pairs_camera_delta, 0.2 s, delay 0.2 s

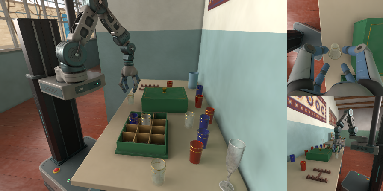R -89 -45 1065, 3 92 38, 59 29 -75, 62, tips 0 -40 157, 41 0 157, 0 41 157, -40 0 157. Base. Camera 481, -2 -92 -39

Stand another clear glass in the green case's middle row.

position x=+0 y=+3 z=+1 rotation rx=+0.1 ry=-0.1 rz=+0.0 grip=-1 thumb thumb_x=+0 thumb_y=+0 thumb_z=+0 index index_x=+1 index_y=+0 index_z=+0 middle middle_x=+0 middle_y=+0 middle_z=+0 ring ring_x=+0 ring_y=+0 ring_z=+0 | base forward=+0 left=+0 turn_left=+0.0
